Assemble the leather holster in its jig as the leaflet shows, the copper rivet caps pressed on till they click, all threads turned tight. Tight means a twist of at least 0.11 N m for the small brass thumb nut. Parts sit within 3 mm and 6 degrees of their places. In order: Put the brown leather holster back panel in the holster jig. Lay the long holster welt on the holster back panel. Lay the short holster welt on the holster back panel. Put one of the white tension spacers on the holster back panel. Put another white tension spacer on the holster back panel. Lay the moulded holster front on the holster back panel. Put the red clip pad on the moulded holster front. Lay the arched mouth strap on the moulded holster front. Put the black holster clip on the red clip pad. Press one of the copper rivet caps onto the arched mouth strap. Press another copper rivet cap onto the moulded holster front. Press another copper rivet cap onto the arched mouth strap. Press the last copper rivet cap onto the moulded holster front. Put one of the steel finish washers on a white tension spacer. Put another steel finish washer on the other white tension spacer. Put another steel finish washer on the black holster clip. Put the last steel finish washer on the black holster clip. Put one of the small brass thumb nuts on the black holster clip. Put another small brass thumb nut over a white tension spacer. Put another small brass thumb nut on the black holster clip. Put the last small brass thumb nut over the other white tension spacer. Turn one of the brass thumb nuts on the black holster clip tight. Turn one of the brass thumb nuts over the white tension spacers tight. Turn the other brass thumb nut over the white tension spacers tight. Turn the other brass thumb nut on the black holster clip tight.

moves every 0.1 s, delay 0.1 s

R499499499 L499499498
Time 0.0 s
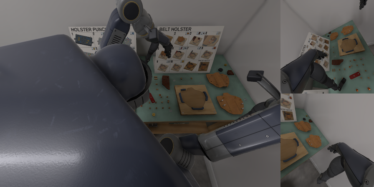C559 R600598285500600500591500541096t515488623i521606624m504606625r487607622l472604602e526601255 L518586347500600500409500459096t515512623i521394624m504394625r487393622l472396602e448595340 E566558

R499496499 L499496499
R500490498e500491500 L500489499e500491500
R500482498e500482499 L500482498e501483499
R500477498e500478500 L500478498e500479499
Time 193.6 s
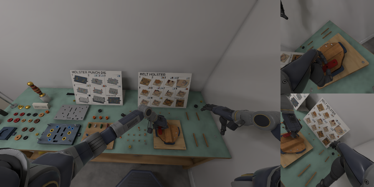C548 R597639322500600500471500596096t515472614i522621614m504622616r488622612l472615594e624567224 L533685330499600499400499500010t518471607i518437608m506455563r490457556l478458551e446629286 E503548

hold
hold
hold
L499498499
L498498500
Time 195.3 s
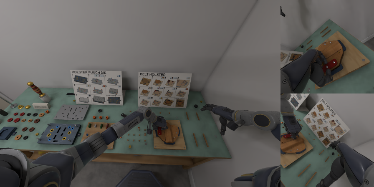C548 R598639322500600500471500596096t515472614i522621614m504622616r488622612l472615594e625567225 L533689331500600500400500500010t518471607i518437608m506455563r490457556l478458551e447629286 E503548

hold
hold
hold
hold
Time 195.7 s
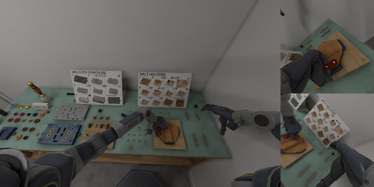C548 R598639322500600500471500596096t515472614i522621614m504622616r488622612l472615594e624567224 L533690331500600500400500500010t518471607i518437608m506455563r490457556l478458551e447629286 E503548

Lt499498499i500505498
Lt500499500i500502500
Lt500501500i500499500
Lt500503500i500497500
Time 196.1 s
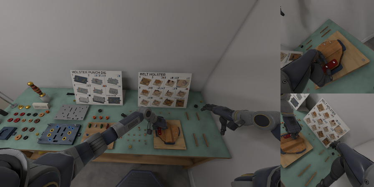C548 R598639322500600500471500596096t515472614i522621614m504622616r488622612l472615594e625567225 L533689331500600500400500500010t518471607i518437608m506455563r490457556l478458551e447629286 E503548

Lt500504501i500496500
Lt500502500m500501504r500502504l500501503
Lm500502507r500501504
Lm500502507r500502507l501502506
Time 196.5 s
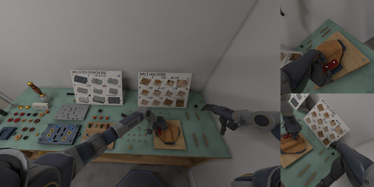C548 R598639322500600500471500596096t515472614i522621614m504622616r488622612l472615594e624567225 L533689331500600500400500500015t518474607i518433608m506456565r490458558l478459552e447629286 E503548

L499498499m500500506l501501503
L499493499m500499504r500500503l500500503
L498487499m500499503r500500502l500500502
L497479500r500500502
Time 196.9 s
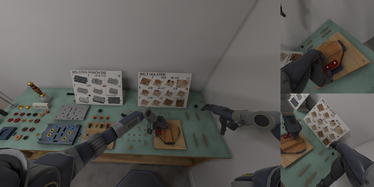C548 R598639322500600500471500596096t515472614i522621614m504622616r488622612l472615594e624567225 L533687331500600500400500500014t518474607i518433608m506457573r490459563l478460557e447629286 E503548

L493475502500499500500t499503499i499496499
L478481509500492500500t499505500i499495500r500500502l501500501
L462490515500485500500t499504500i499496500
L455495518500483500500
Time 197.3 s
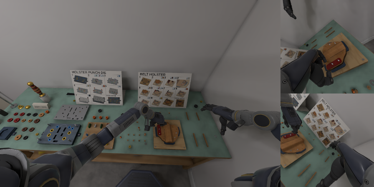C548 R598639322500600500471500596096t515472614i522621614m504622616r488622612l472615594e624567224 L526679334500600500400500492020t517478607i517429608m506456574r490459566l478460559e443630284 E503548

L453497519500483500500
L454498520500483500500
L454498520500483501500
L454497520500483501500e490504488
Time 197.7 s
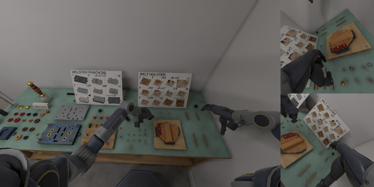C548 R598639322500600500471500596096t515472614i522621614m504622616r488622612l472615594e625567225 L506678343501600500406501466021t516479607i517428608m506456574r490459566l479460559e437634274 E503548

L454497519500484500500e491503490
L454498519500483500500e494502491
L454498519500483500500
L456498518500484501500
